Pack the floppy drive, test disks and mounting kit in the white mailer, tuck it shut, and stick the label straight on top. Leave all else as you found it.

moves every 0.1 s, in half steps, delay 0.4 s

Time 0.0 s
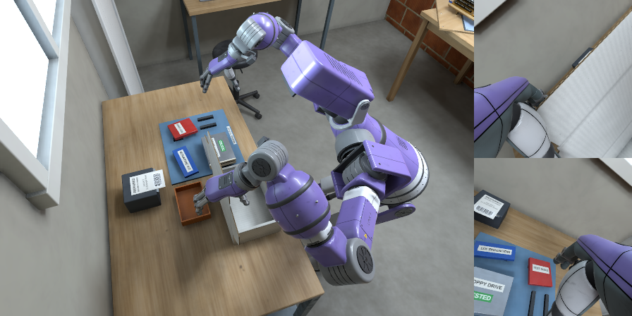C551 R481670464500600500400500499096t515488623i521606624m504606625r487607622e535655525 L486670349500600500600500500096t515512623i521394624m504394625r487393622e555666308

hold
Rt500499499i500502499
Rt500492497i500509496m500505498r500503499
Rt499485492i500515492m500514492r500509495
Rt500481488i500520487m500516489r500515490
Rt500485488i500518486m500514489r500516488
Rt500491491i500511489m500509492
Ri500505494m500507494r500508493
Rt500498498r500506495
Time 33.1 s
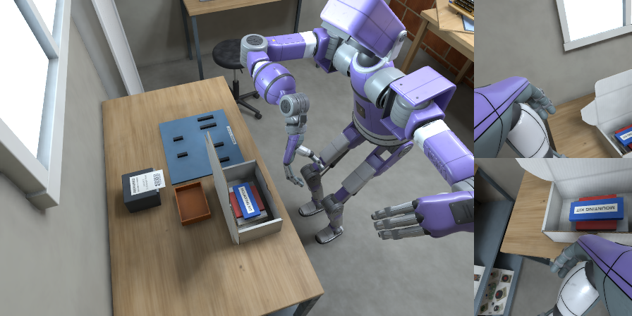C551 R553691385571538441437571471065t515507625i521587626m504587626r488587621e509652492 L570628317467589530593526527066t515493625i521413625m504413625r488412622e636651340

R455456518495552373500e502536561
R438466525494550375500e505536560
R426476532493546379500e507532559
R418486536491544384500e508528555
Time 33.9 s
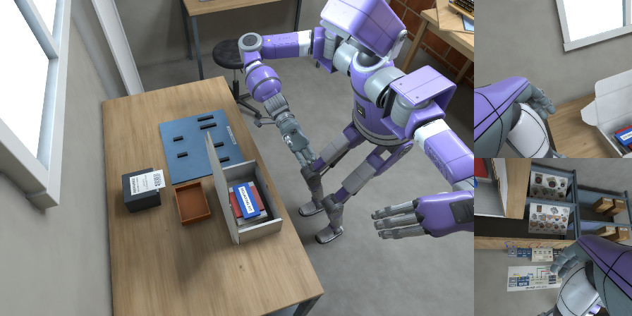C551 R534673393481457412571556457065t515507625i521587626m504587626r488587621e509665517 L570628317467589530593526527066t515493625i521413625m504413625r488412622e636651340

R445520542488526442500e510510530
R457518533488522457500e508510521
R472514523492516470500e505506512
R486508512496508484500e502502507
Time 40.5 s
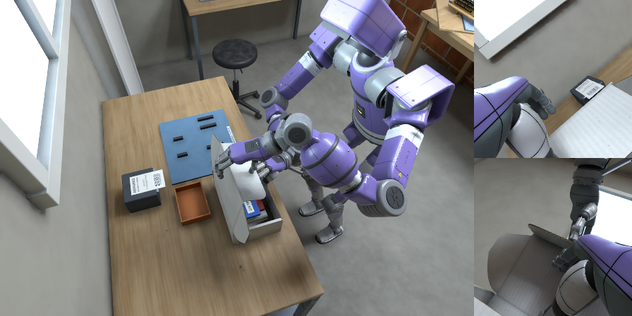C551 R509698383429539442470408475072t515507627i521593627m504596626r487598621e532709493 L493671376473596498596527509075t516502624i521413625m504413625r488412622e586670351

R456484575507506490500t500501500i500501500m500499500e478472571 L496484484498500506500t499495500
R439482555507508490500t500506500i500498500m500498500e477468554 L530444478497500518500t499496500
R434482547507510492500t500494499i500502499m500502500e480466546 L529428454497500524500
R430482545507510492500t500495499e480464544 L508434431498500520500t499499500i500499500m500499500r500499500
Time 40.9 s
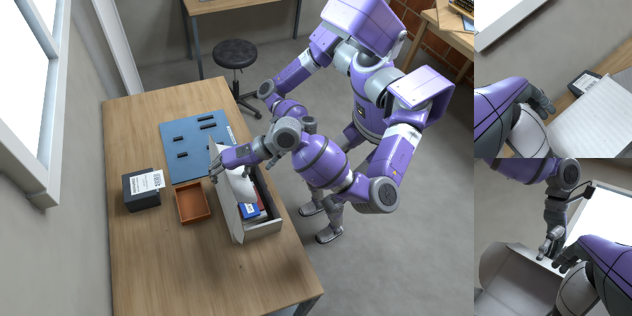C551 R516692404432548444463412469080t515500625i521595626m504595625r487595621e529707509 L487676375480598499597520510069t515496624i521413625m504413625r488412622e582670353

R426482544507512490500e481462540 L499454414501500517500t499501500
R421482541507512490500e482460532 L500472404501500517500t499503500i500498500m500498500r500498500
R420482528507510490500e481462521 L504488399502500515500t500504500m500498500
R416482516507510490500e479464506 L504500397502500515500i500498500m500498500r500498500
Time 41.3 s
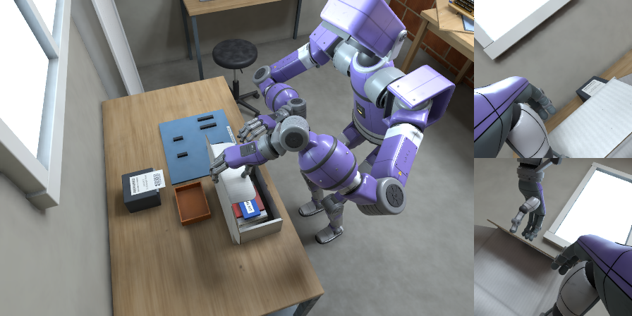C551 R503688416433555451455417467076t515503625i521594626m504594625r487595621e524700520 L491665367468595497594532509065t515492624i521413625m504413625r488412622e589667349

R414484501505510489500e480468490 L501512400501498517500t501503500i500498500m500498500r500498500
R414486488505510491500e480470477 L498528405499498516500t501503500i500498500m500497500r500497500
R414488480505508491500e479472466 L488552421496496520500t501503500i500497500m500497500r500497500
R415488476505508491500e479474460 L480574442492492525500t500503500
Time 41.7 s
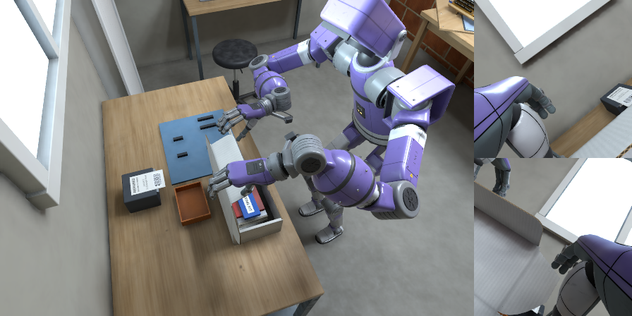C551 R485685424434563459446423467080t515499624i521595625m504595625r487595621e520692525 L490659346457590498590543509070t514495624i521411625m504411625r488410622e596668346

R416488474505508491500e480472454 L474586456492490527500t500503500i500497500m500497500r500497500
R424488475505506491500 L475584465492490525500m500498500r500498500
R455494484504504495500 L485552481495494515500
L494522494
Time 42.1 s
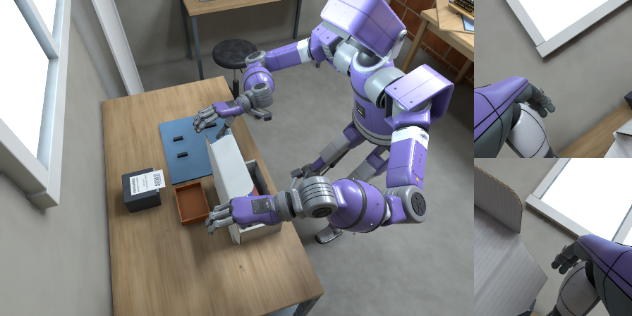C551 R466682422437570467438429468080t515499624i521595625m504595625r487595621e515685518 L488667328445583496583555510076t515499624i521407625m504407625r488407622e600675346

R500500500
hold
hold
hold
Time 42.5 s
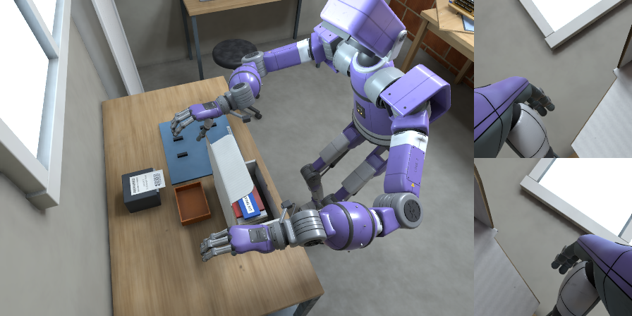C551 R453681418440574471433433468080t515499624i521595625m504595625r487595621e513681512 L483681321434574489573567512081t515501624i521405626m504405625r488405622e602682348

hold
R501502498
hold
hold
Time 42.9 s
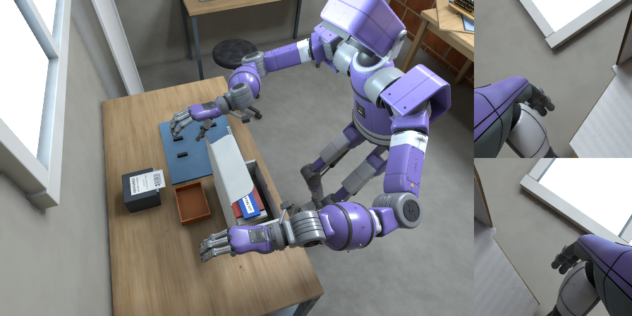C551 R453681418439574471433433468080t515499624i521595625m504595625r487595621e513682512 L483681321434574489573567512081t515501624i521405626m504405625r488405622e602682348

hold
R501500490 L492500512
R504500480 L485500521
R513500483500502500500 L497500524
R523498492 L514498521
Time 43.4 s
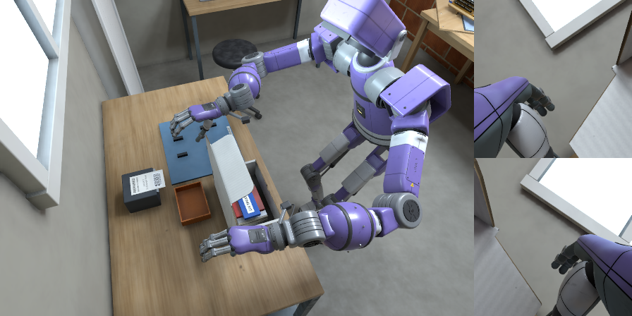C551 R453681418439574471433433468080t515499624i521595625m504595625r487595621e513682512 L483681321434574489573567512081t515501624i521405626m504405625r488405622e602682348

R532498497 L525498520
R537496497500502500500 L527498521
R546496493 L533498529
R553496489501502498500t506500501e500502487 L537498536501498498500t504500500
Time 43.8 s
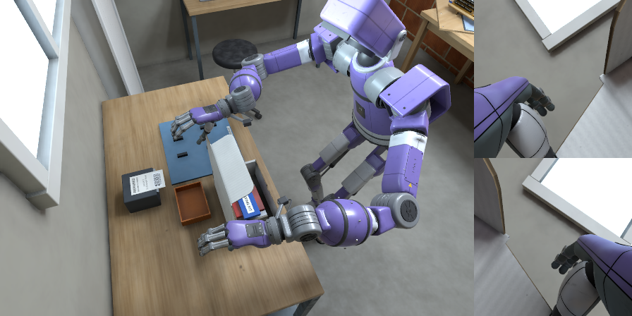C551 R456681415439574472433433469080t513499624i521595625m504595625r487595621e513683509 L483681326434574489573567512081t514501624i521405626m504405625r488405622e602684348

R553496483503504490500t507500501e497494470 L531496543503496490500t506500501
R545494476506506481500t507501501e495486455 L522494544506494481500t506500501
R537494467506500473500 L511494547511500476500t505499500
R534496462504494468500 L506496550517506472500t504499500
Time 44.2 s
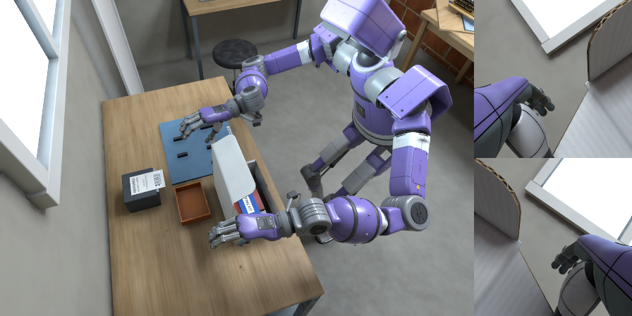C551 R465681414439574472432433469081t511498624i521595625m504595625r487595621e514684508 L490681331434575489574567512081t511502624i521405626m504405625r488405622e610686347

R526500468499490470500 L502500540518510476500t503499500
R515500477497490476500 L499502529516510482500
R512502483494490477500 L499502523517510484500
R512502483493490481500t501500500 L498502520515510486500
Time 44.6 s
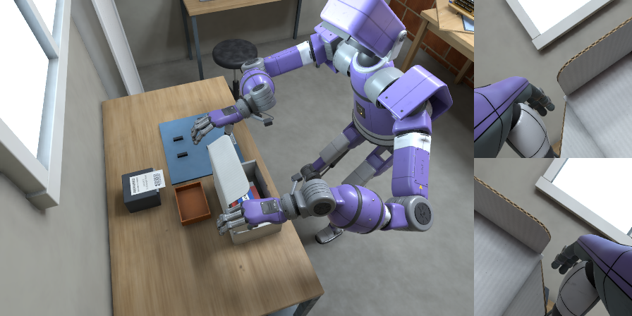C551 R474680408454585475422448466081t516499625i521595625m504595625r487595621e513681499 L494680341448585495584552516081t516501624i521405626m504405625r488405622e608683346

R508502488497494489500 L500502513509506492500t501500500
R504500495499498496500
hold
L500500500
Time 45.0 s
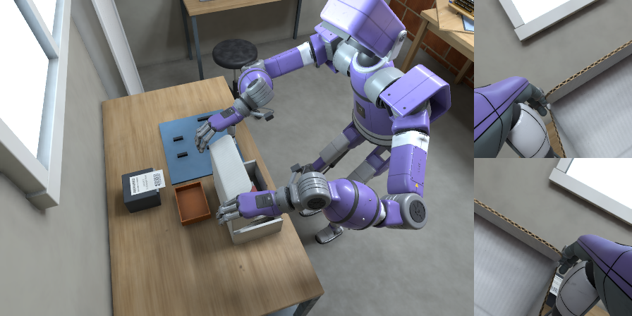C551 R477681403470590469417460462080t516499625i521595625m504595625r487595621e513681497 L494681347459591509591540514081t516501624i521405626m504405625r488405622e603681347

R500500500498500499500t501502500i500497500m500498500r500497500 L499500502502502499500t501498500i500502500m500502500r500503500
R506500500493492496500t500502500i500498500m500499500 L505500506509508499500t500496500m500501500
R511500497488482492500t500510501i500494501m500497500r500496500 L512500510515514500500t501490501i500505501m500503500r500505500
R514500496486478490500t501520500i500489501m500494500 L513500512516516501500t502480500i500511501m500506500r500503500
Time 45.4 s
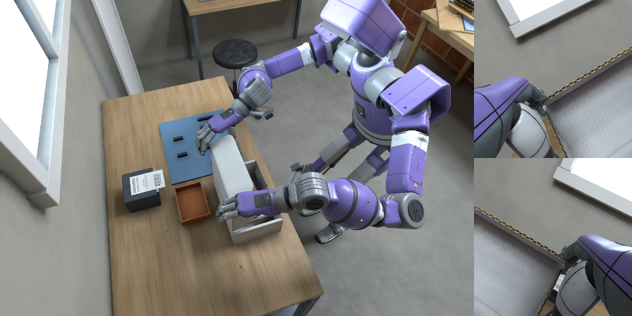C551 R478681403473591468417461461080t515499625i521595625m504595625r487595621e513681496 L495681348460591511591539514081t515501624i521405626m504405625r488405622e603681347

R516500496486480490500t502522499i500488500m500493499r500496500 L513500512516516501500t503480499i500512500m500507499r500504500
R518502497485480493500t503525497i500486499m500492499r500496500 L515502513516516503500t503475497i500514499m500509499r500505500
R520506498485482500500t503514499i500492500m500496500 L519506512513514506500t502486498i500507499m500505500e521508498
R529512502488490513500t503512497i500488498m500488499r500496500 L528512513503510518500t502489498i500510499m500511500r500504500
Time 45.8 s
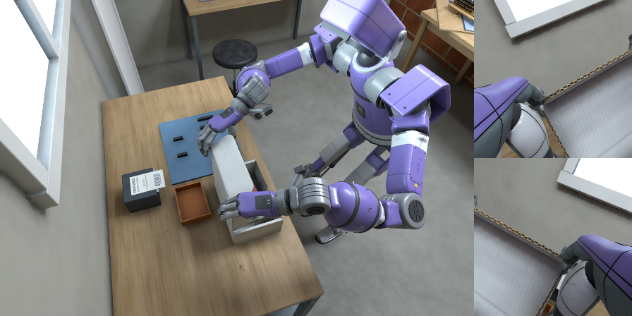C551 R480681402481589459419462454066t513508625i521588626m504591625r488591621e514683500 L496681350461589522592538509065t513491625i521412626m504409625r488409622e604681347

R538518507489496528500t502505499m500488500r500492500 L535516515493504529500t502497499m500510500r500508500
R541522510489500536500t501502499i500492499r500487500e525546535 L539520516489500536500t501500500i500507499r500513500
R540524512487500536500t500498500i500495500r500485500e529548534 L539524516487500536500m500504500r500513500
R536528511487500536500t500497500i500497500 L535528515487502536500t501501501i500502500r500509500
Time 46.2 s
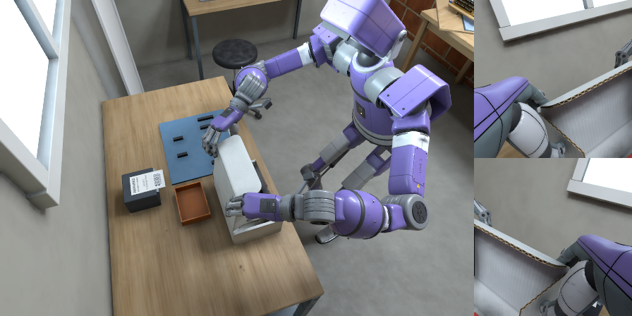C551 R485682402485585449426456449038t514526624i520578626m504581625r488587621e516688506 L501682353458585533590543503038t514473623i520422625m504419625r488415622e609684346

R533530510490500534500t501497500i501499500m500501500 L531528514490502533500t502501500m500500501
R526524510495496524500t501497501 L527524508492504520500t502502500i501501500
R520520510503490511500m500501501 L520520504491510508500t501501500
R512512510510484495500t502498501 L513510500495516490500t501499500i500501500m500500499
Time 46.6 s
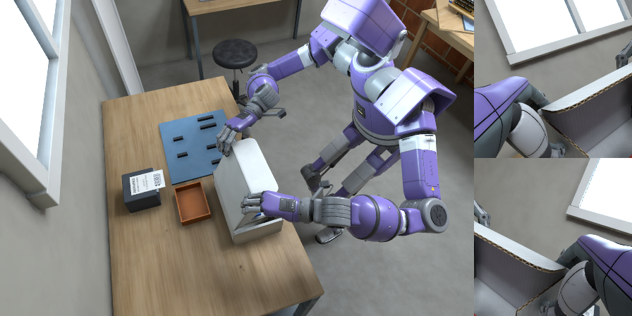C551 R492687404464573441441434454034t514524623i520574625m504572625r488570621e522699513 L508687356437573526575566497034t514476624i520425625m504427625r488429622e626692349

R505506510518480482500t502499500i500499500 L508504494497520476500t500499500i499499500r500499500
R501500509520478477500t501501500i500499500m500500499 L507500492499522470500t501500500i499499500m500499500r500498500
R500500508520480475500t500501500i500499500 L508500494499522468500t501499500
R501500509519486472500t500501500i500499500m500501500r500502500 L507500496500514466500t501500500i500499500m500499500r500498500
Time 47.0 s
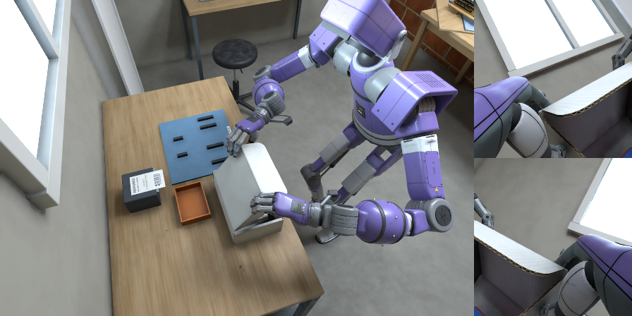C551 R497691406462570439450429450039t513520624i522575625m504574625r488569621e524701519 L513691356434570527570570489037t513478624i521425625m504427625r488431622e630696351

R504498507518490470500m500501500r500501500e474448503 L507498496504508466500t501502500i500499500m500498500r500497500
R506498506516498469500t500499500i500499500m500502500r500502500 L507498496506500466500t501510501i500493500m500492500r500488500
R506498506514506467500t500498500i500499500m500503500r500502500 L507498498509494465500t501505500i501498500m500497500r500494500
R507498504513510464500t501491500i499505499m500508500r500511500 L506496500509490465500t501508500i501494499m500494500r500492500
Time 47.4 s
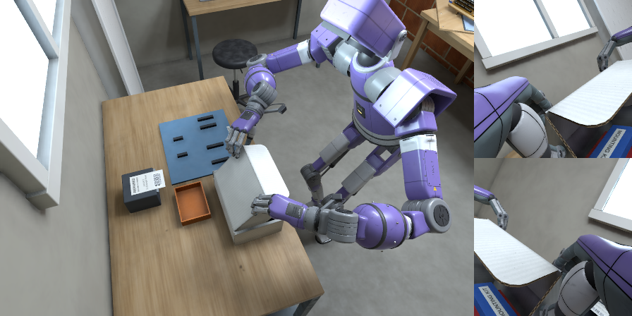C551 R498691408484583446447447434041t513520624i522578626m504574625r488569621e517688522 L515691355456583534582553477039t513478624i520422625m504426625r488429622e623688347

R507498504513510464500t501496500i499500499m500503500r500507500 L506496502509490465500t501503500i501499500m500498500r500498500
R506498502512508466500t501493500i499504499m500507500r500510500 L506498502510490466500t501508500i500494500m500492500r500493500
R506498502514508467500t501497500i500501500r500505500 L506498502510490466500t501503500i500499500m500497500r500498500
R508500502513508471500t501492500i500508500m500509500r500509500 L506500502507492469500t500507500i500494500m500492500r500493500
